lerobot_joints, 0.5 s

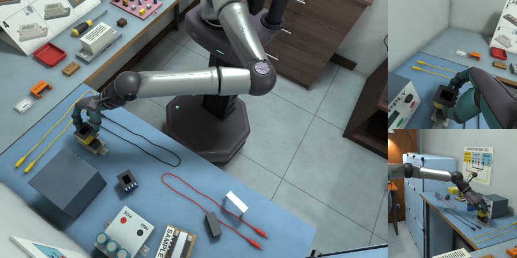R joints -54 95 -88 98 91 43 49, 649 -50 86, 48 8 -87, 16 -99 0, 37, tips 15 18 124, 24 70 126, 6 70 125, -10 43 56, -22 42 51. Torso joints 706. Camera 767 441 839, -40 -28 -87, -65 76 6
{"j1.pos": -54.2, "j2.pos": 94.8, "j3.pos": -87.5, "j4.pos": 97.7, "j5.pos": 90.8, "j6.pos": 42.8, "j7.pos": 49.1, "grip.pos": 39, "thumb_x.pos": 14.9, "thumb_y.pos": 18.0, "thumb_z.pos": 124.3, "index_x.pos": 23.8, "index_y.pos": 70.4, "index_z.pos": 125.8, "middle_x.pos": 6.3, "middle_y.pos": 70.4, "middle_z.pos": 125.1, "ring_x.pos": -10.0, "ring_y.pos": 43.4, "ring_z.pos": 55.7, "little_x.pos": -21.9, "little_y.pos": 41.8, "little_z.pos": 50.6, "t1.pos": 705.6}

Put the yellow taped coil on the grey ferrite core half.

{"j1.pos": -54.2, "j2.pos": 96.5, "j3.pos": -85.1, "j4.pos": 97.1, "j5.pos": 92.0, "j6.pos": 40.6, "j7.pos": 50.1, "grip.pos": 24, "thumb_x.pos": 17.4, "thumb_y.pos": 40.0, "thumb_z.pos": 119.5, "index_x.pos": 22.8, "index_y.pos": 57.8, "index_z.pos": 122.8, "middle_x.pos": 5.4, "middle_y.pos": 60.1, "middle_z.pos": 122.0, "ring_x.pos": -10.1, "ring_y.pos": 43.7, "ring_z.pos": 55.6, "little_x.pos": -21.2, "little_y.pos": 41.0, "little_z.pos": 51.3, "t1.pos": 705.7}
